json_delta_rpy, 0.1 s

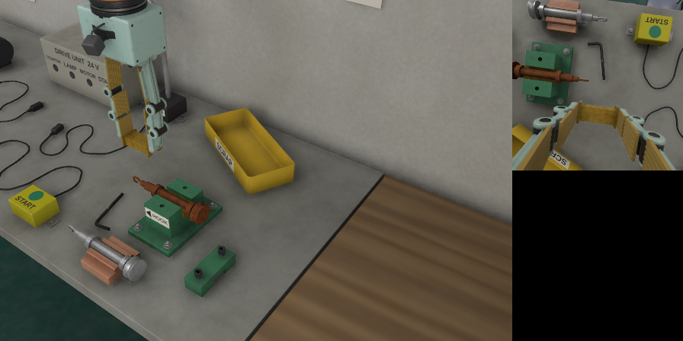R 489 578 921, 1 -1 -100, -100 0 -1, 69. Camera 1135 33 1482, -45 64 -62, 82 58 1

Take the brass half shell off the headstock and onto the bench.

{"arm": {"position": {"x": -1.2, "y": -0.4, "z": -16.6}, "grip": 0.36}}
